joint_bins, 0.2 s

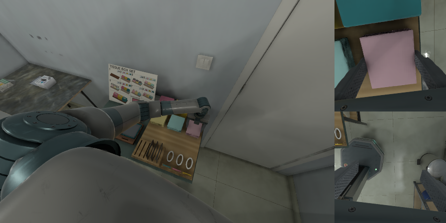R joints 105 69 -70 139 -60 107 -104, 352 -331 550, 0 0 -100, 0 -100 0, 128. L joints 42 18 -63 80 44 -88 63, 587 97 40, 0 0 -100, 19 -98 0, 92. Torso joints 922. Base. Camera 118 36 837, 50 30 -81, 52 -86 0

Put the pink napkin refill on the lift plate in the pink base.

128 128 128 128 128 128 128 255 130 132 131 140 131 118 132 178 128 128 128 128
